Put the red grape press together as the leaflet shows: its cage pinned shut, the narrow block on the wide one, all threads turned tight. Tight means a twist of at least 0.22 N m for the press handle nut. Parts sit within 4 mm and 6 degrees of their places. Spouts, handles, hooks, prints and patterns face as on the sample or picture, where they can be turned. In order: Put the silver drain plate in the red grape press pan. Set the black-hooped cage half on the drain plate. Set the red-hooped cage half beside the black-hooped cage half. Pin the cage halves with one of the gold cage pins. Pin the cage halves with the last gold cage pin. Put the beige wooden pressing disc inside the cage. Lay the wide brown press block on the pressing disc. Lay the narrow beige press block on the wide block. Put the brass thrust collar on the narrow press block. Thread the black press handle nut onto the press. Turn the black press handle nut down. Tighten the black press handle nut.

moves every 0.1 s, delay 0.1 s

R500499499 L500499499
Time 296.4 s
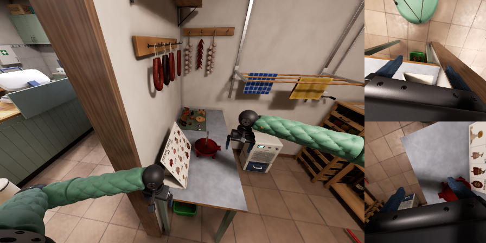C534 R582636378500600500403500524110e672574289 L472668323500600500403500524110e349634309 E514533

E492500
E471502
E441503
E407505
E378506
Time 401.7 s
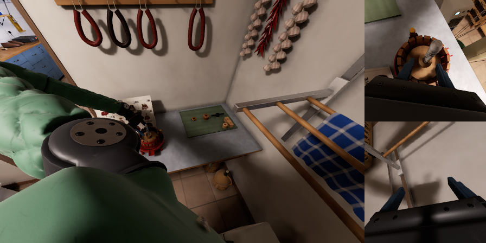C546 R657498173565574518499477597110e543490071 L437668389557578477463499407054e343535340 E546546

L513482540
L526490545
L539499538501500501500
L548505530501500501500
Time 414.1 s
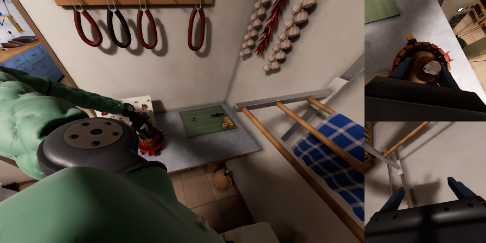C546 R656498173565574518499477597110e543490071 L444671386553582478463500407070e343541341 E546546

hold
L499498498
hold
hold
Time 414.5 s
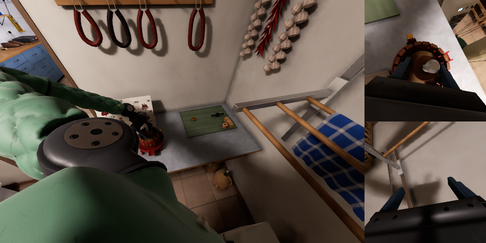C546 R656498173565574518499477597110e543490071 L443671386553582479463500407070e343540340 E546546

hold
L495490502
L489481504
L486474505e489493476
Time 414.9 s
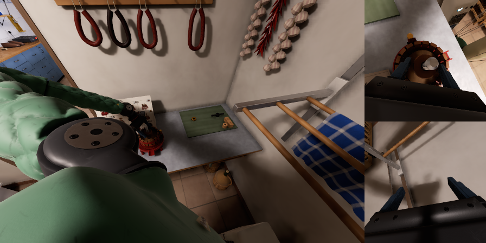C546 R656498173565574518499477597110e543490071 L441667387553582479463500407070e341539337 E546546

L489472504500499500496e491494478
L502477502
L518485500500498500500
L536492498500497500500
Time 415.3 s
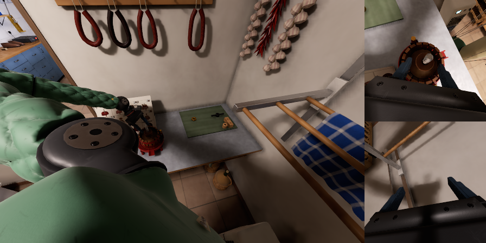C546 R656499173565574518499477597110e543491071 L440659388554582479464500407066e339537332 E546546

L548495496500496500500
L555498498500495500500
L556499500500495500500
L556501503500495500500e520514538
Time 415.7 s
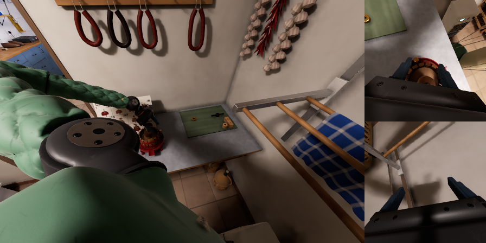C546 R656499173565574518499477597110e543490071 L460658387555582483470500405066e344537342 E546546

L555503506500494500500
L554506510500494499500
L553508513500495500500
L552509517501495500500
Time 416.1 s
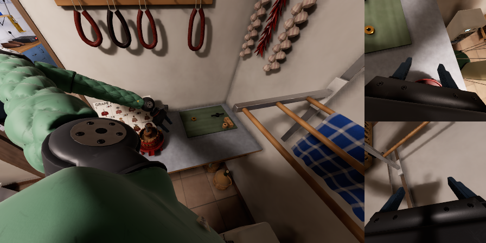C546 R656499173565574518499477597110e543490071 L483660391556582487478499402066e353544359 E546546

L552510519501495500500
L550511519500495500500
L550512519500495500500
L549511519501495500500
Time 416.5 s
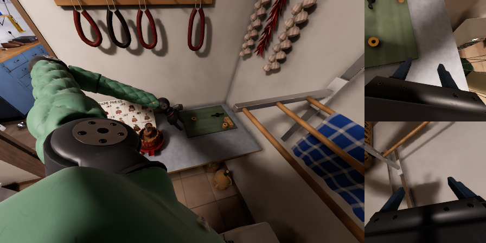C546 R656499173565574518499477597110e542490070 L504665398557582490485499401066e367554375 E546546

L551511519501495500500
L550510519501495500500
L550510519501495500500e541523527
L549511518500495500500e543520526
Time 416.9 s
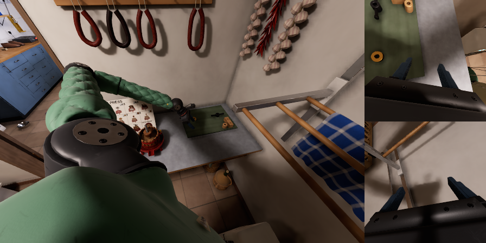C546 R656499173565574518499477597110e542491070 L526671407557582495492500400066e383566387 E546546

L550510519500495500500e544519524
L550510519501495500500e544521521
L549510518501494500500e546521519
L550511517501494500500e546521517
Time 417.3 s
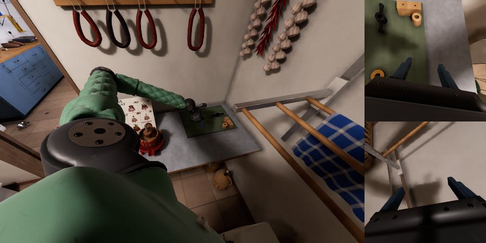C546 R656499173565574518499477597110e541491070 L547676415557582499499499400066e401574397 E546546

L551510517501495500500e549520516
L551508516500495500500e548519513
L553508515500495500500e552519512
L552507514501495500500e550518509
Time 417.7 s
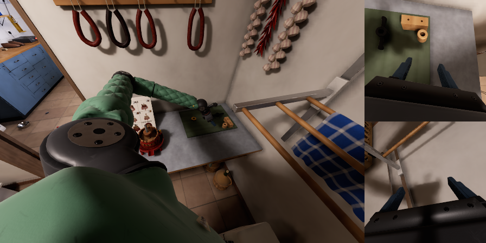C546 R656499172565574518499477597110e541491070 L569681422557582503507499400066e421583404 E546546

L551507513501495500500e550517507
L544508510501495499500e545517504
L534511508e537514502
L519514505500498500500
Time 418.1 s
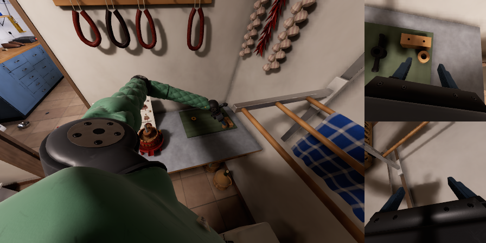C546 R655499172564574518500477597110e540491070 L588685427557582507513500401066e440590406 E546546

L508514502
L501509500
L499502500
hold
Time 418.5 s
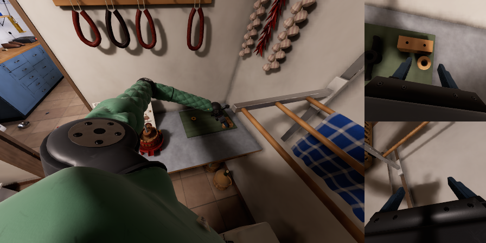C546 R655499172564574518499477597110e540491069 L592690429557582508514499401066e447593406 E546546

hold
hold
hold
L499499499
L498499499
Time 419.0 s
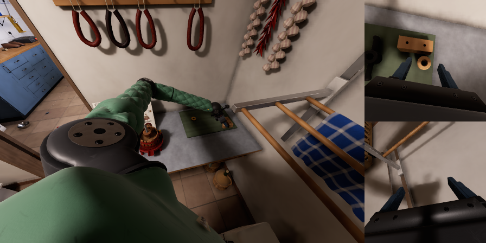C546 R655499172564574518499477597110e540491070 L592690429557582508514500401066e447593406 E546546

hold
hold
hold
hold
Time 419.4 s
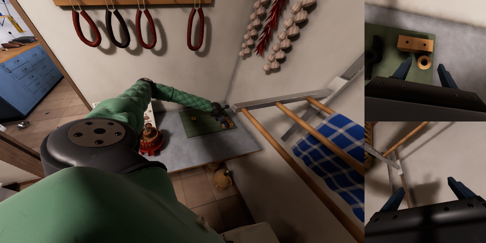C546 R655499172565574518499477597110e540491070 L592691428557582508514500401066e447593406 E546546

L502506500
L505513501
L507517501
L506515501
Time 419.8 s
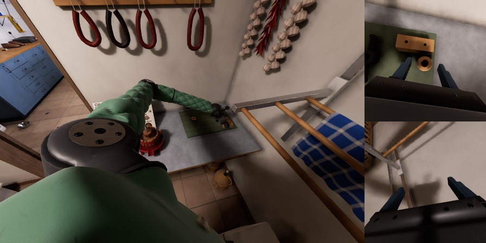C546 R655499172565574518499477597110e540491070 L594694429557582508514499401066e449595406 E546546

L505513501
L504510500
L502505500
hold
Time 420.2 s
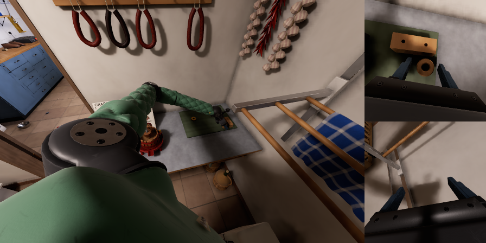C546 R655499172564574518499477597110e540491070 L596700429557582508514499401066e453599405 E546546

L499499499
L499499499501500500460
L499499499501500500460
L499499499500500500460
